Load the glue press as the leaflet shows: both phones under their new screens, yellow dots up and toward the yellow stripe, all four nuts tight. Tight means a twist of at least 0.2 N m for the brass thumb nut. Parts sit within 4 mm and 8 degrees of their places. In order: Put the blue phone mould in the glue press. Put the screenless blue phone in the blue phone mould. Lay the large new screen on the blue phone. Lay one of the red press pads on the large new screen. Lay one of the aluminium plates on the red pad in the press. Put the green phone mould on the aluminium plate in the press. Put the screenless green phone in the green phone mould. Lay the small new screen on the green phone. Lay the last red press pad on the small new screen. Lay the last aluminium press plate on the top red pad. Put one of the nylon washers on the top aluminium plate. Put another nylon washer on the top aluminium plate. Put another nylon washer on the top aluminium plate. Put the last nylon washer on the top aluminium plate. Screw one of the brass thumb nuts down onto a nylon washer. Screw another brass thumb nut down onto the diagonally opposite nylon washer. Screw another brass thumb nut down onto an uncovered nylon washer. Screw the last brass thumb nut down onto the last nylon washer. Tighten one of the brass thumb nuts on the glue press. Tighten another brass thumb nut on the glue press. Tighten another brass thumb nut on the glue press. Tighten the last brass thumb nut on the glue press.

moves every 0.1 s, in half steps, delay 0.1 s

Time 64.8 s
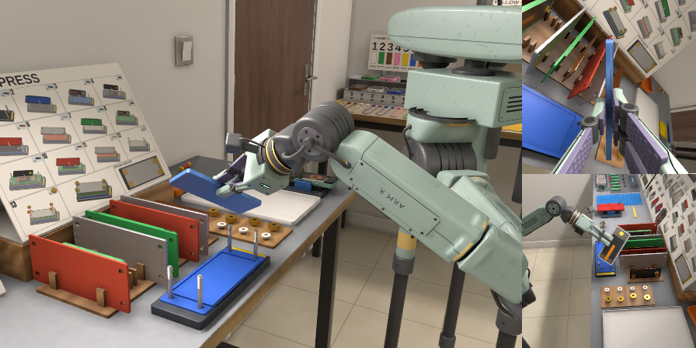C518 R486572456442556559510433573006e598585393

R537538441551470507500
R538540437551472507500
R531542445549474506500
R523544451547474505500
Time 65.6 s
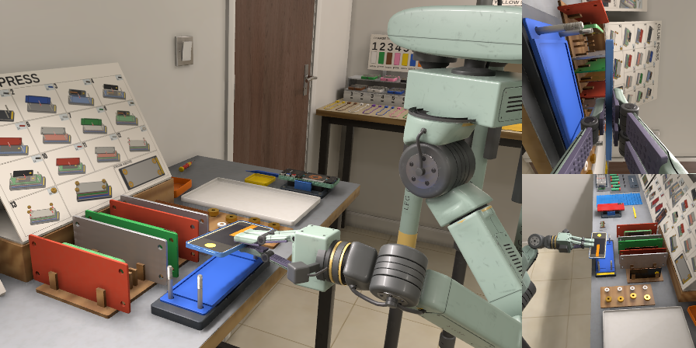C518 R498588435415507552499401513006e624631429

R497510495510494501500
hold
hold
hold
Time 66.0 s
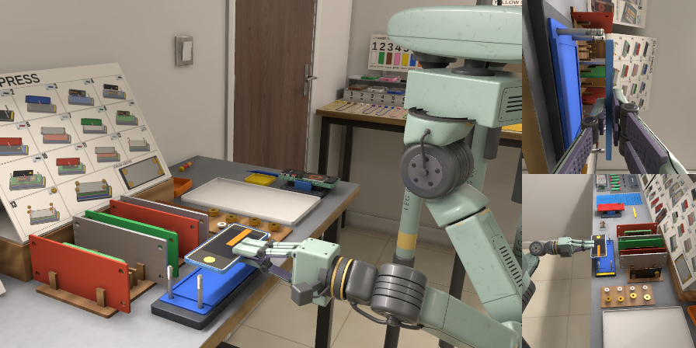C518 R497592433411500546500400500006e625636436

R500518500e496514518
R500536500
R500556500
R502564501
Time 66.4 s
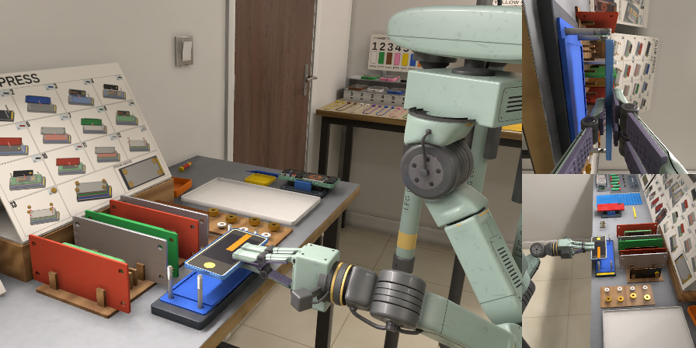C518 R497596434411500546500400500006e624638439

R502552501
R500530500
hold
R499510502
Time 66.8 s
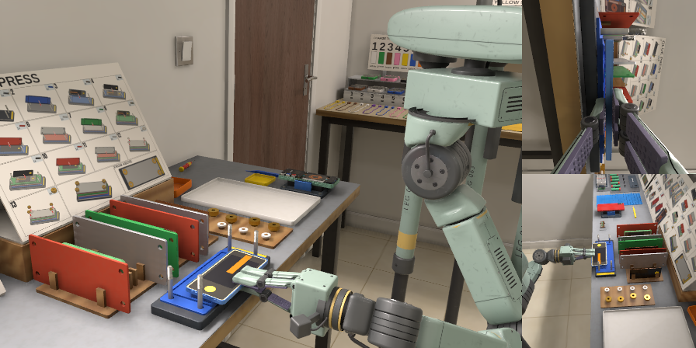C518 R497605433411499546501400500006e625641446

hold
hold
R500500500500500500500
hold
hold
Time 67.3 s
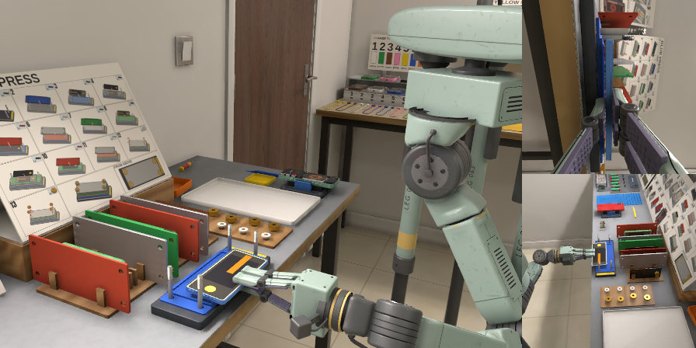C518 R497605433411498546502400499006e625641446

hold
hold
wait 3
R500500500500500500515
R500500500500500500507
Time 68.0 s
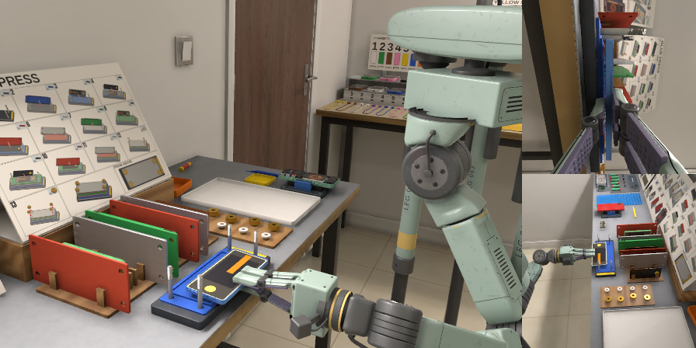C518 R497605433411498546502400500006e625641446

hold
hold
R502502501
R508506496501500498500
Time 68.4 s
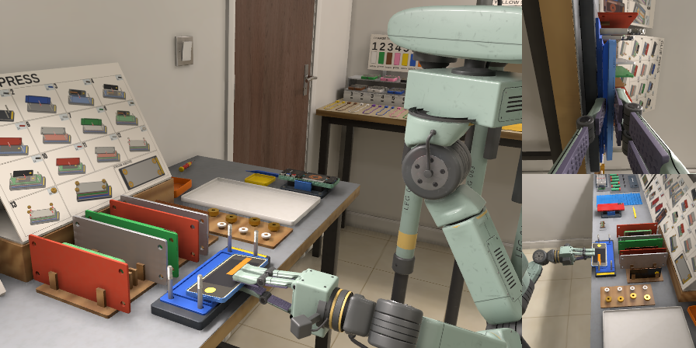C518 R497605433411498546502400500013e625641446

R518508491497502495540
R523500487494502487540
R523490487490500480540
R515478492484500467540
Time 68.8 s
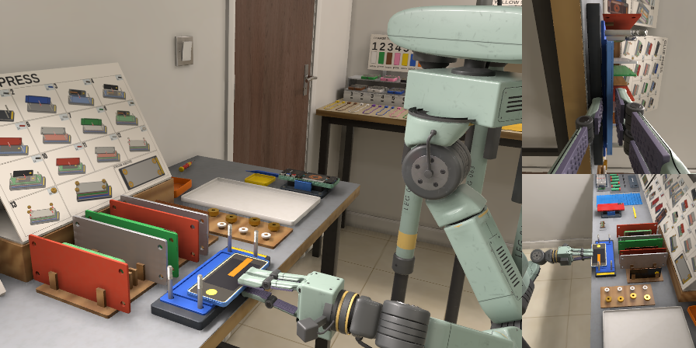C518 R500606432411503546498400501019e628639444

R506470496479500457540
R497466501476500454540
R490470505476500454540e487360375
R482474509474500451537e463350380
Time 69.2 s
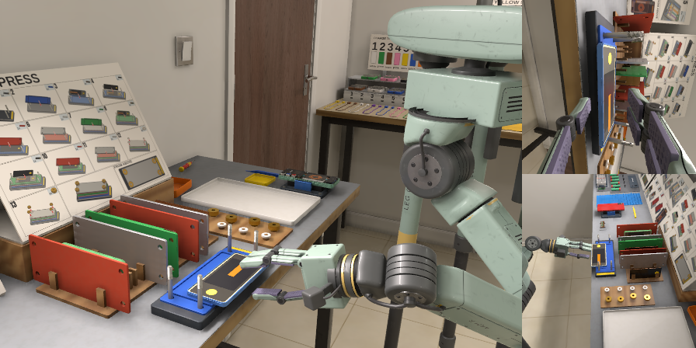C518 R502601431417534544470406515053e633618422

R479478512476500452500
R477480513474500451500
R475482513474500453500
R475486513474500453500
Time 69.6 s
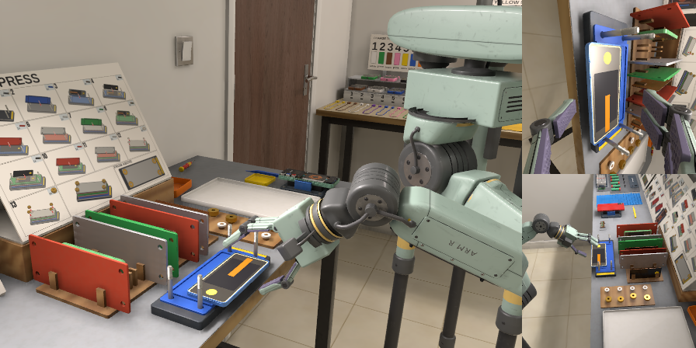C518 R498596433435568534440427531088e622585399

R477492511476500452500
R477500511476500452500
R479510512476500454500
R479514512474500453500
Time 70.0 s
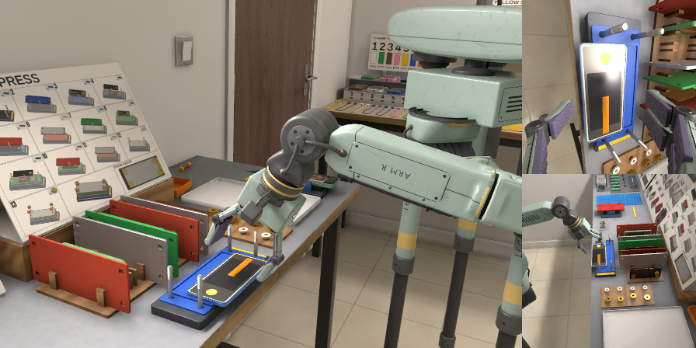C518 R493594435460589522421454541090e598556392

R480512510476500454500
R483508507479500463500
R490506505485500476500
R497502503492500487500
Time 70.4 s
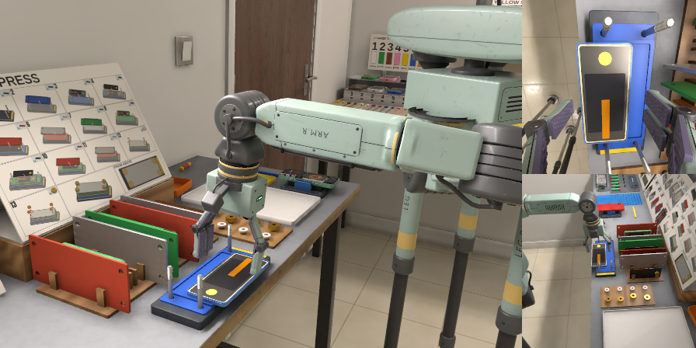C518 R489596438494600503412493546090e573540396

hold
hold
R500502500
R502510501
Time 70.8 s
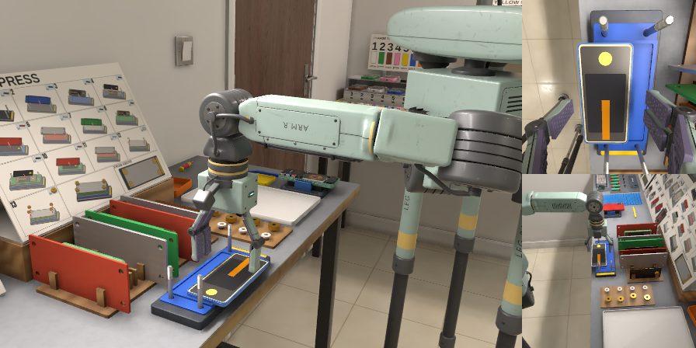C518 R488597438500600500411500546090e569537398

R504518499
R506526500
R506528500
R504524499
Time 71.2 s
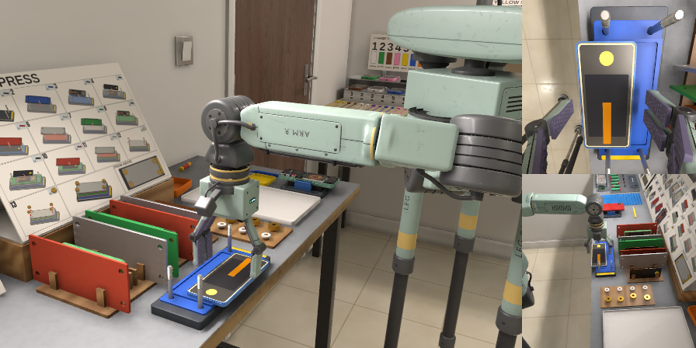C518 R489600438500600500411500546090e569539397

R501514498500502500500
R500506500
hold
hold
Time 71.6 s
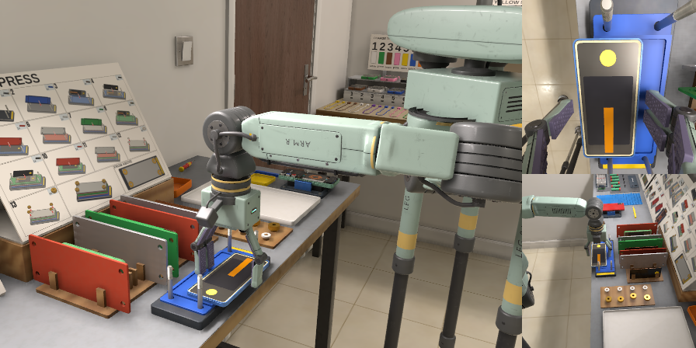C518 R489603438500600500412500547090e570540396

R500500500500500500472
hold
hold
hold
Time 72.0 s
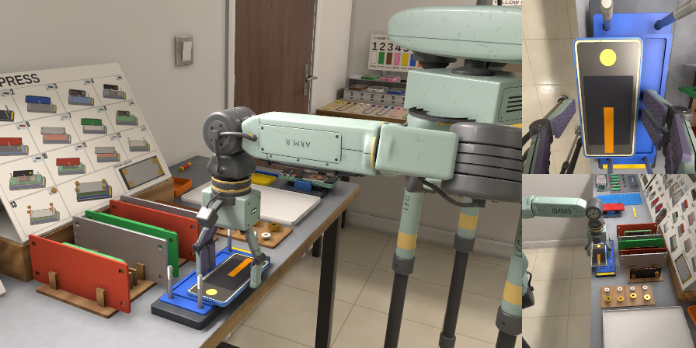C518 R490604438500600500412500547081e570540396

hold
hold
hold
hold
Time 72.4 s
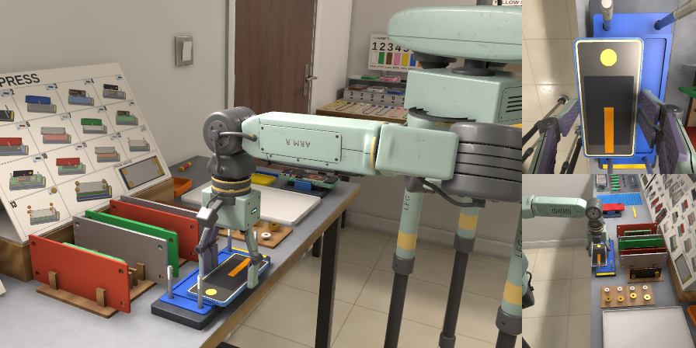C518 R490604438500600500412500547074e570540396

hold
hold
R500478500
R500452500
R500426500500510500500e504478506
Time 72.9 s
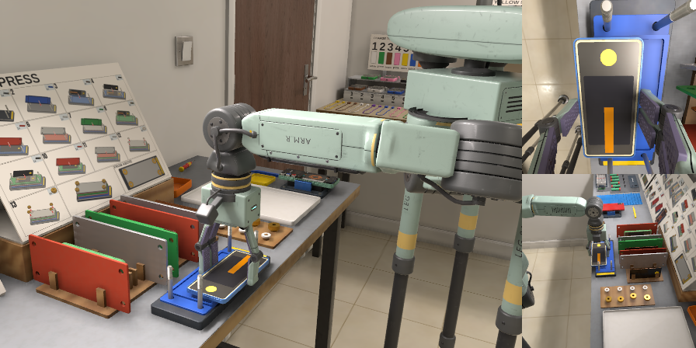C518 R489602438500600500412500547074e570540397

R500414500500526500500
R498430499500556500500
R496456501500584500500
R494480504500602500500
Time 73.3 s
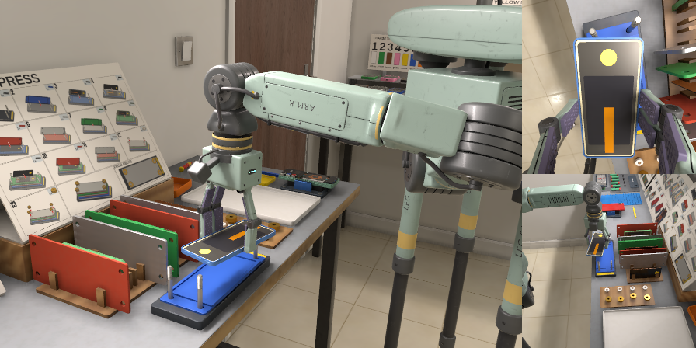C518 R489585438499600500429500570073e570536398

R492492504500606500500
R492498504500610500500
R492498504500608500500e487508502
R492500506498610499500
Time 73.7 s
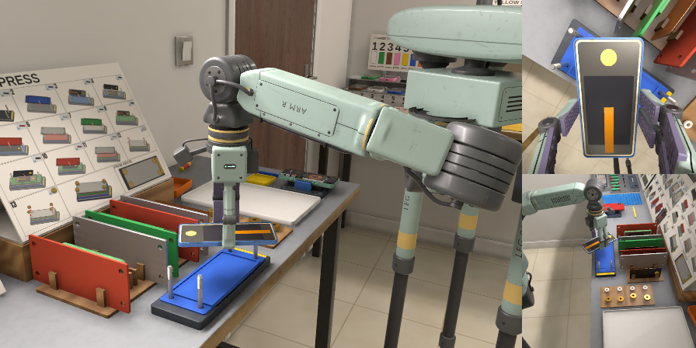C518 R488584439500600501489499599073e566542397

R490500505497608501500e492490506
R490502505499608502500e492494504
R491502503500608500500e489506501
R490502505500606500500e489502502
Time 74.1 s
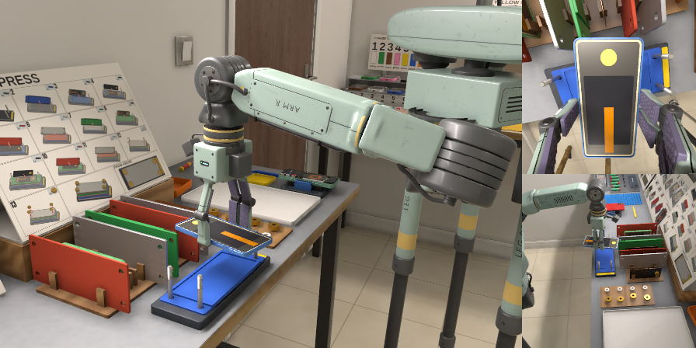C518 R486584440500600500570500571073e564541398

R487504506500608500500e486502504
R489502507500608500500e488498504
R490506505500606500500e490500503
R492522504500594500500e492516497
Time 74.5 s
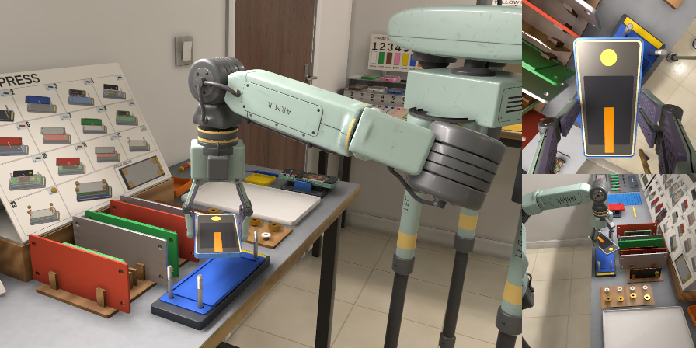C518 R483585441500600500600500501073e561542398

R495540503500576500500
R497558501500546500500
R499564502500522500500
R502556501
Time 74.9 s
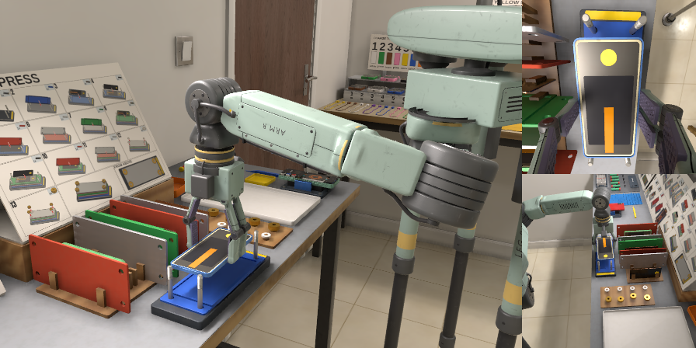C518 R482595441500600500589500455073e560548397

R500540500
R500520500
R500506500
hold
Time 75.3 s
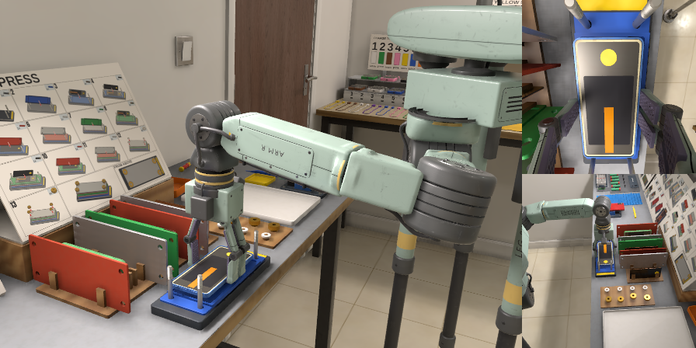C518 R482602441500600500589500454073e560552396

hold
R500500500495500496500
R501500498492500493500
R501502498493500496500
R500504500
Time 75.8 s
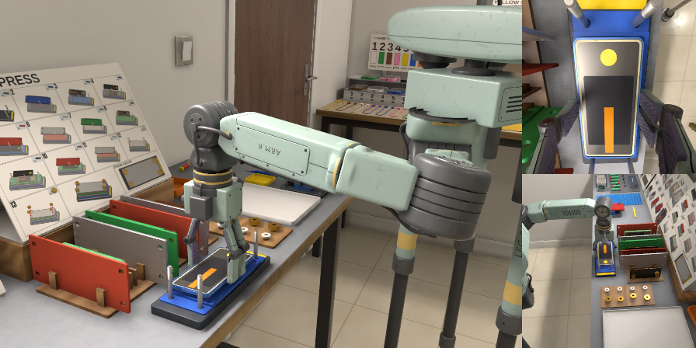C518 R483602441503600497589496454073e558551397

hold
R499502504
R498500506498500499500
R498500506
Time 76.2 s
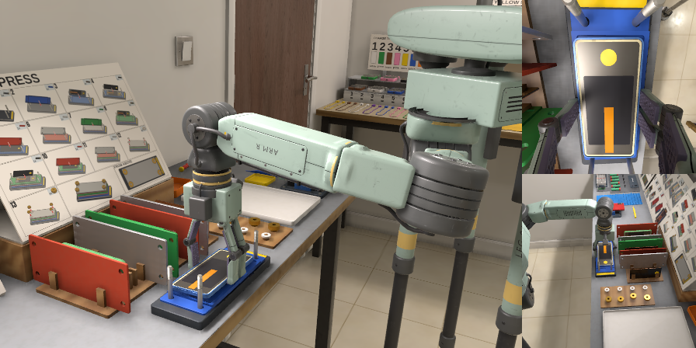C518 R483603441503600496589496454073e558551397

R499502504500500500500
R499504502504500501500
R500506500505500504500
R501506498505500504500
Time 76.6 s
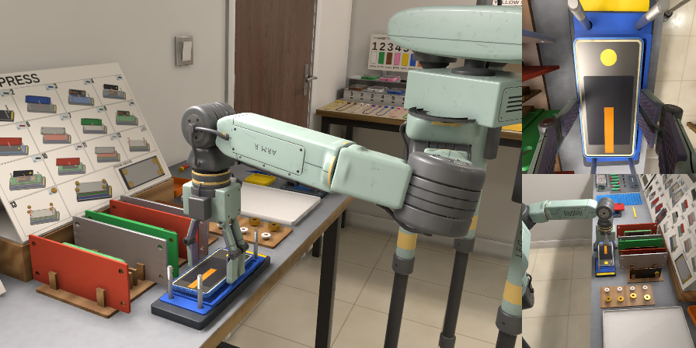C518 R482603442503600497589496454073e557551397

R501504496503500503500
R502504494501500503500
hold
hold
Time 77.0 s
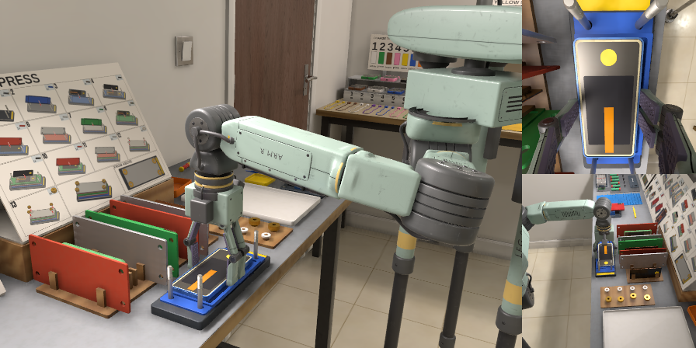C518 R482603442500600500589500454073e559553396

hold
R501500498
R501498498
R501494498
R500492500
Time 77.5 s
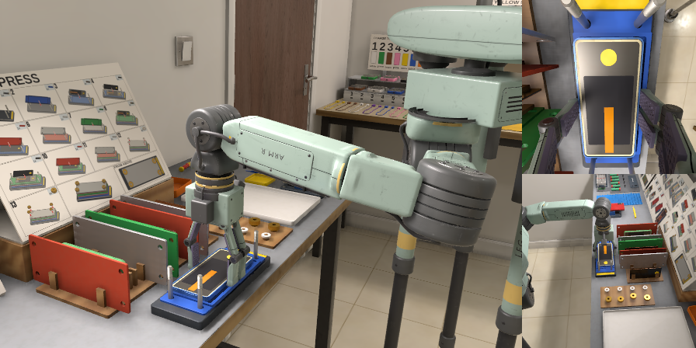C518 R483603442500600500589500454073e560553396

R500492500
hold
hold
hold
R500500500495500496500
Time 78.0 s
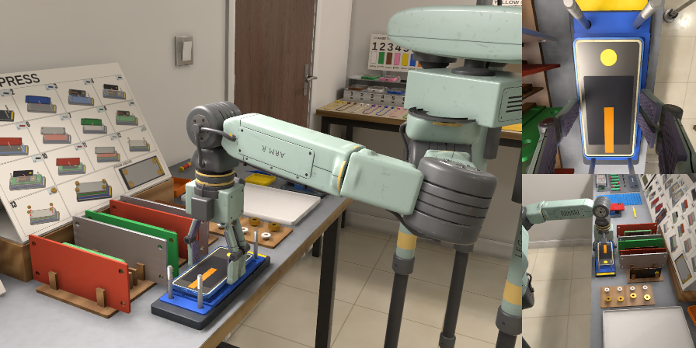C518 R483602442500600500589500454073e560553396

R499500502492500493500
R499500502491500495500
R500502500
R499502502500500500500
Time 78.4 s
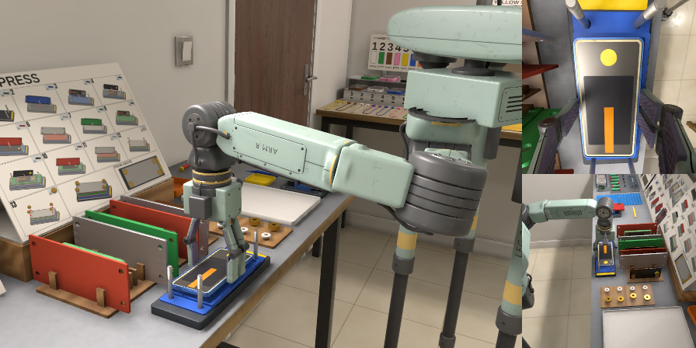C518 R482602442503600496589495454073e557551397

R499502504
R498502506
R498500506
R499502504500500500500
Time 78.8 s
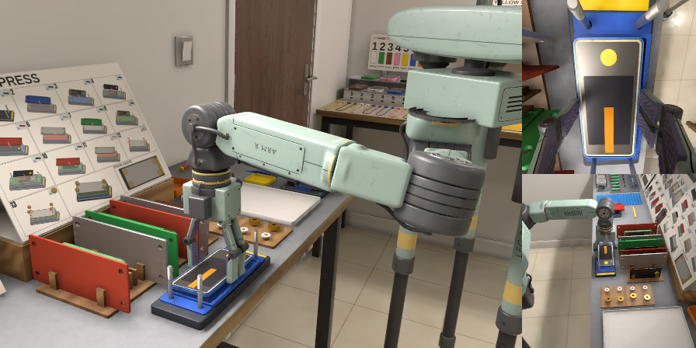C518 R482603442503600496589495454073e557551397

R500504500502500501500
R501504498506500502500
R501504498505500504500
R501504498503500505500
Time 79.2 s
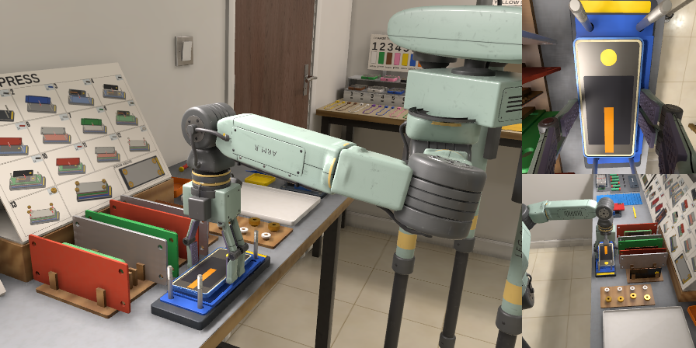C518 R482603443503600498589497454073e557552397

R501504496
R501504496
hold
hold
R501500498
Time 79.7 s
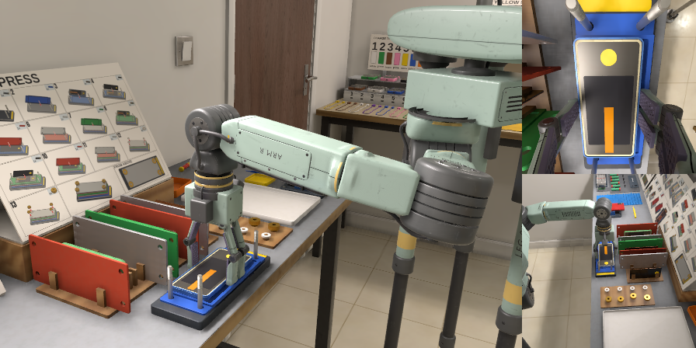C518 R482604442500600500589500454073e559553396

R501496496
R501494498501500503500
R500492500
R500494500500500500500
hold
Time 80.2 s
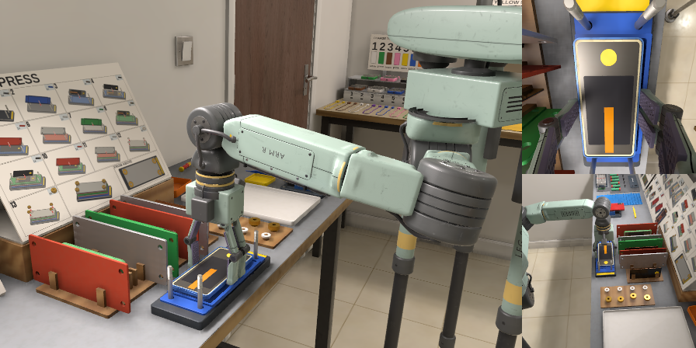C518 R482603442499600500589501454073e560553396

hold
hold
R503498497495500496500
R504498493490500492500
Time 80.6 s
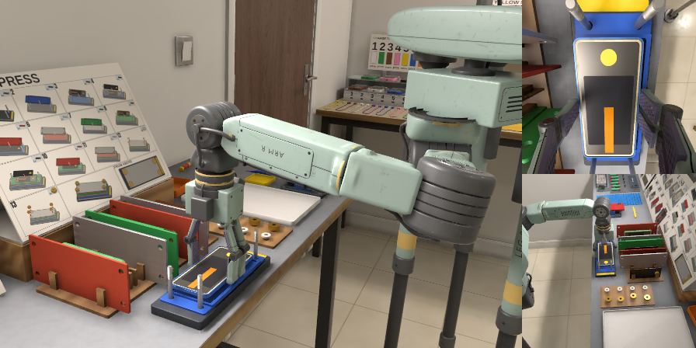C518 R482602442500600500589500454073e560552396

R504500495
R501504498
R499502502
R499500504
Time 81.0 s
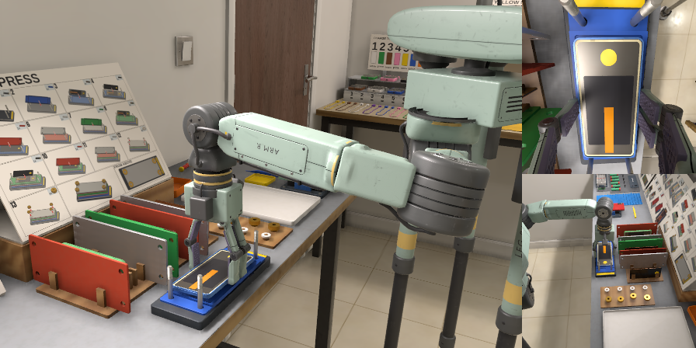C518 R483603441503600496589495454073e558551397

R498500506
R498500506
R499500504502500501500
R499502502504500501500
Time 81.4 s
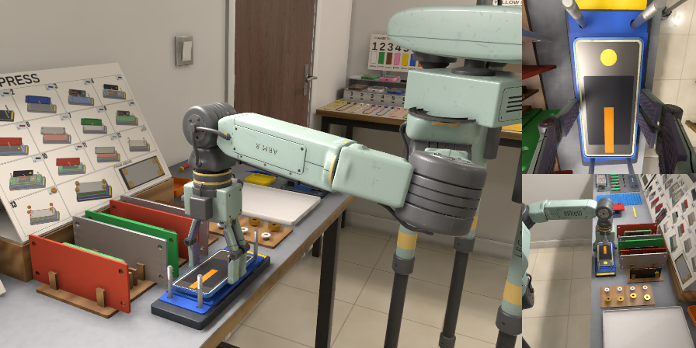C518 R483603442503600496589495454073e557551397

R499504502506500502500
R500504500507500504500
R500506500
R501504498503500503500
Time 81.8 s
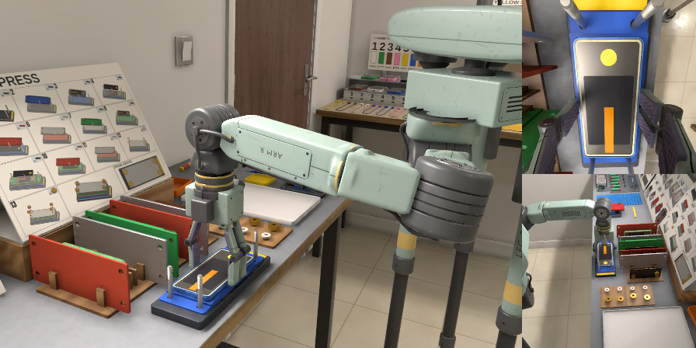C518 R483603442501600500589499454073e559552396

R501504498
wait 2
R501500498
R501498498
R501494498
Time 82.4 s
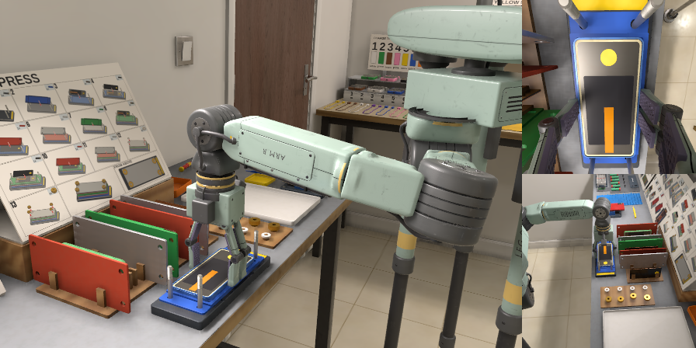C518 R483603442500600500589500454073e560553396

R500492500
R500492500
hold
hold
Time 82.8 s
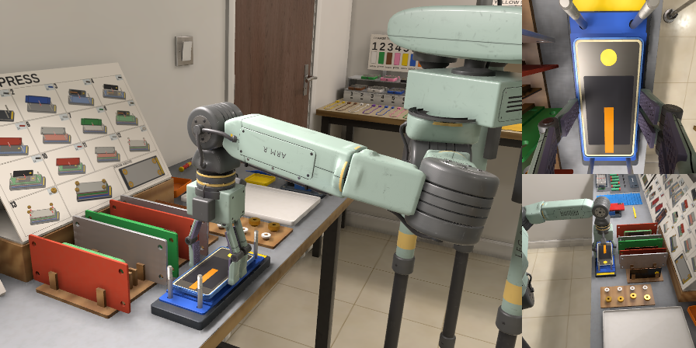C518 R483602441500600500589500454073e560553396

R500500500
hold
R497500497495500496500
R496498494490500492500
R497500497
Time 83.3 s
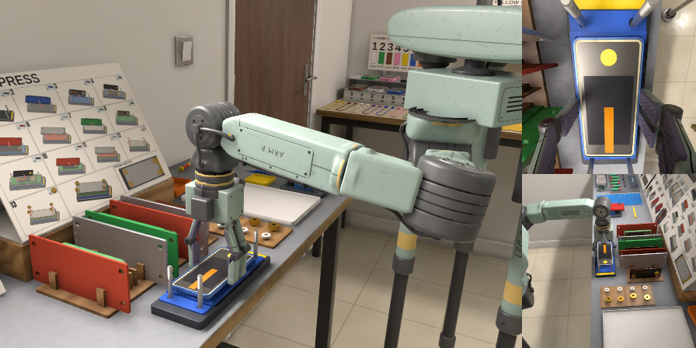C518 R483602441502600498589498454073e560552396

R498502499
R499502502
R499502504
R498500506
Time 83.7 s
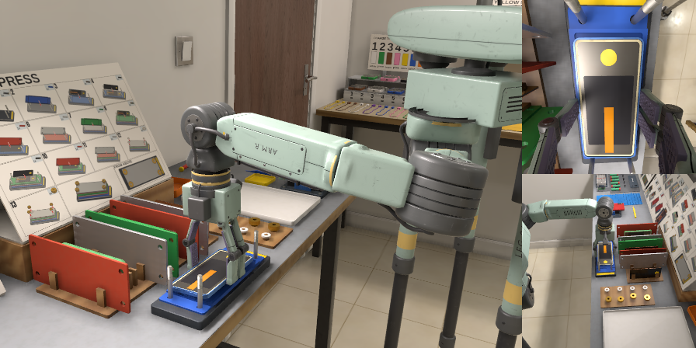C518 R482603441503600496589495454073e557551397

R498500506
R496500505
R496502505504498501500
R497504503507500504500
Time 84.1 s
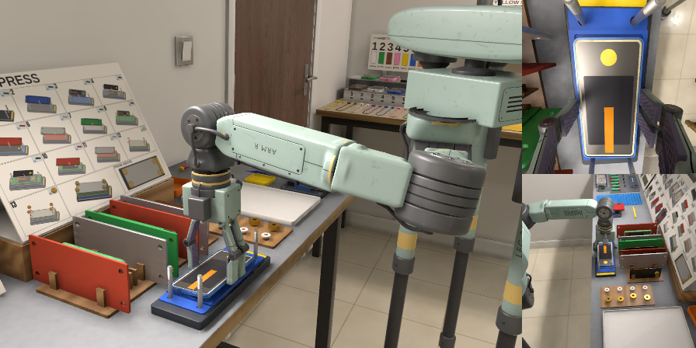C518 R482603441504600495588494454073e557551397

R497506503508500507500
R497506501
R497506501503498503500
R500504500
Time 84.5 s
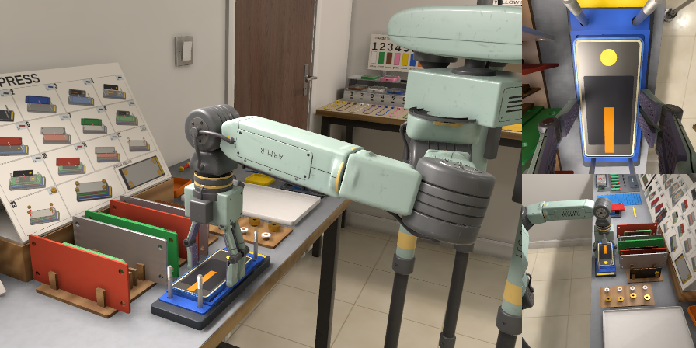C518 R482603441500600500589499454073e559553396

hold
R500504500
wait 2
R500500500
R501498498
R501494498
R500492500
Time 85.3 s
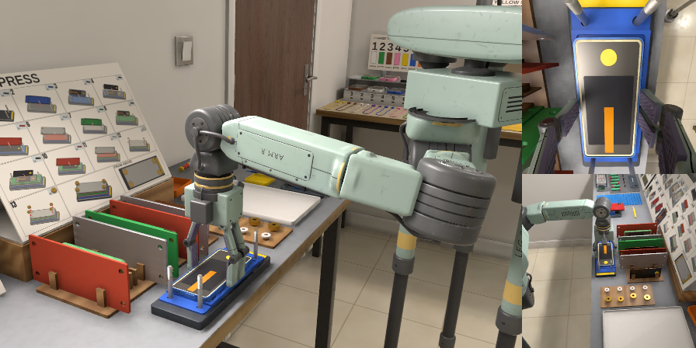C518 R482603441500600500589500454073e560553396

hold
R500496500
R500498500
hold
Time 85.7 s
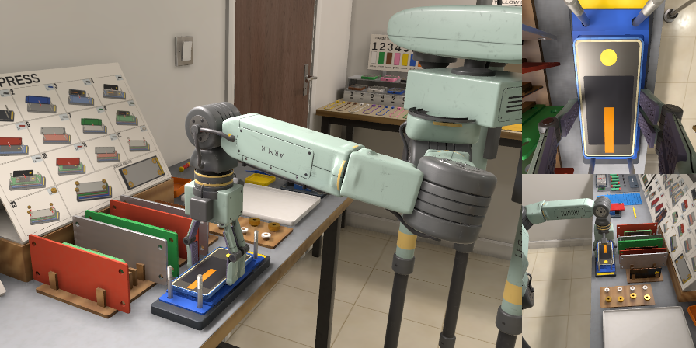C518 R482602441500600500589500454073e560552396

hold
R506498500495500496500
R511496499492500493500
R509500499493500496500
R503506499
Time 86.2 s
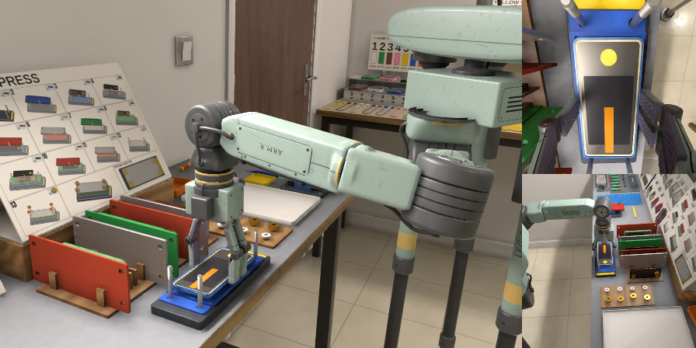C518 R483602441502600497589496454073e559551397

R499504502
R499500504
R498500506
R498500506
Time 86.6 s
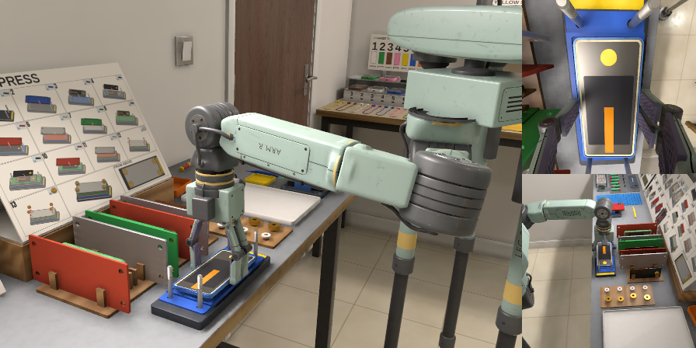C518 R484603441503600496589495454073e558551397

R499500504502500501500
R500502500504502501500
R501504498506500502500
R501504496505500504500
